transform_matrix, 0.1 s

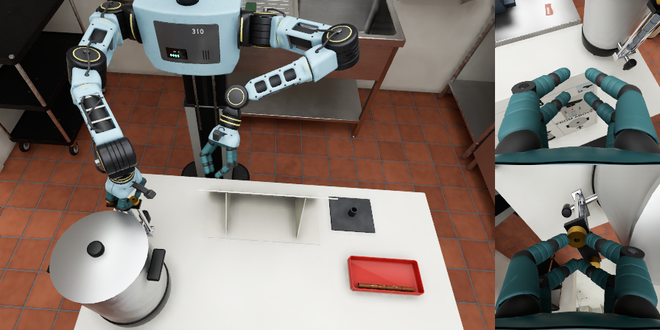R 592 -110 1203, -9 -19 -98, 91 -41 0, 16, tips 18 -17 129, 19 16 129, -19 4 126, -19 -4 126. L 490 117 1198, 66 -25 -71, -35 -94 0, 17, tips 19 17 131, 19 -17 131, -19 -17 131, -19 17 131. Base. Camera 1007 219 1984, -57 -1 -82, -5 100 3
right matrix: 0.398 0.913 -0.086 0.592 0.893 -0.407 -0.191 -0.110 -0.210 0.000 -0.978 1.203; gripper: 0.016; thumb: 0.018 -0.017 0.129; index: 0.019 0.016 0.129; middle: -0.019 0.004 0.126; ring: -0.019 -0.004 0.126
left matrix: 0.664 -0.346 0.663 0.490 -0.241 -0.938 -0.248 0.117 0.708 0.005 -0.706 1.198; gripper: 0.017; thumb: 0.019 0.017 0.131; index: 0.019 -0.017 0.131; middle: -0.019 -0.017 0.131; ring: -0.019 0.017 0.131
base: 0.000 0.000 0.000

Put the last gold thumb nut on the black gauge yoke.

right matrix: 0.869 0.461 -0.179 0.584 0.450 -0.887 -0.099 -0.101 -0.204 0.006 -0.979 1.203; gripper: 0.002; thumb: 0.019 0.019 0.107; index: 0.019 -0.034 0.079; middle: -0.019 -0.034 0.086; ring: -0.019 0.034 0.086
left matrix: 0.664 -0.347 0.663 0.491 -0.241 -0.938 -0.250 0.117 0.708 0.006 -0.706 1.198; gripper: 0.018; thumb: 0.019 0.016 0.131; index: 0.019 -0.016 0.131
